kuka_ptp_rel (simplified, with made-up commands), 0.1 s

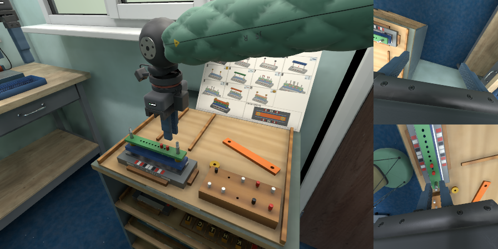R joints 122 28 -109 113 -65 77 -8, 645 15 149, 0 0 -100, 100 -8 0, 17. L joints -8 128 26 114 130 -87 35, 589 405 324, 0 0 -100, 0 100 0, 110. Torso joints 473. Base. Camera 310 -170 431, 76 32 -56, 37 -93 -3

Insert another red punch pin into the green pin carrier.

R: PTP_REL {A1 0.22, A2 2.35, A3 -0.62, A4 1.18, A5 -0.53, A6 0.30, A7 -1.10}
L: PTP_REL {A1 -0.03, A2 -0.06, A3 -0.05, A4 0.00, A5 -0.05, A6 0.03, A7 -0.03}
